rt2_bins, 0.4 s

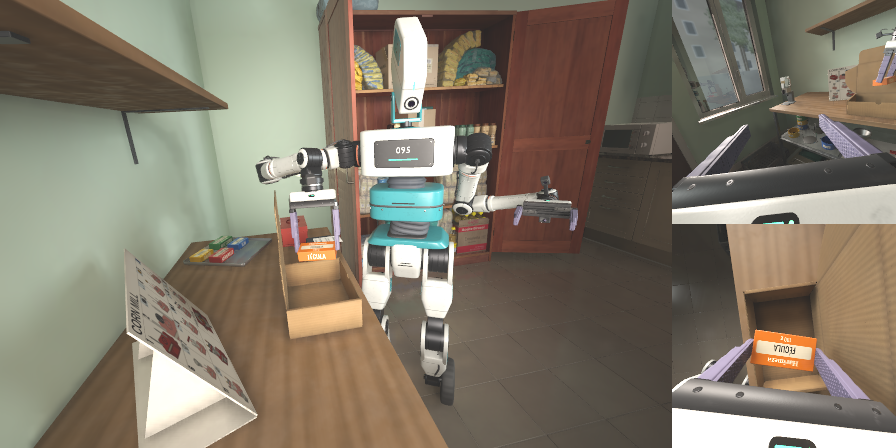R 468 -209 968, 20 9 -98, 25 -97 -4, 109. L 216 423 992, 95 -29 -7, -29 -96 -3, 128. Base. Camera 1228 134 1296, -90 -33 -30, -33 94 -6

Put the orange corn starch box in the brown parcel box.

0 179 153 93 127 109 173 43 128 128 128 128 128 128 0 128 128 128
